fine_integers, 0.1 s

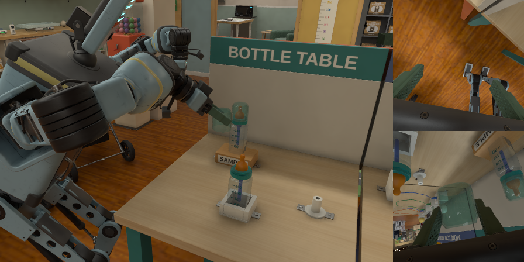R 563 -137 234, 75 22 -62, -28 96 0, 54. L 399 328 183, 0 0 -100, 0 -100 0, 110. Base. Camera 530 -936 540, -4 91 -40, 100 5 1
56286,-13705,23363,-3193,22207,1558,5423,39939,32823,18281,31403,32,10,11000,0,0,0

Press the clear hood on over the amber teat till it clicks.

58385,-18596,23856,-3141,22146,1593,4575,39925,32837,18278,31409,32,3,11000,-5,1,0
